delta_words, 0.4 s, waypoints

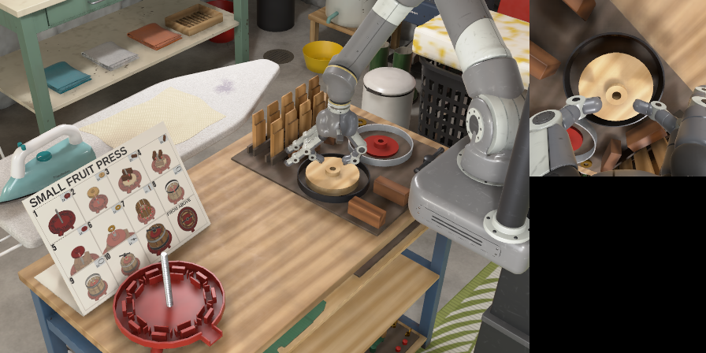R 188 1195 1630, -3 100 0, -100 -3 6, 48, tips 0 -37 159, 30 123 158, 0 34 161, -30 123 158. Base. Camera 1266, 0 61 79, 100 0 0

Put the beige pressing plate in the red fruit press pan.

R left 1 down 26 away 2 close 5t500503499i500501499m500496499r500501499 B500500500
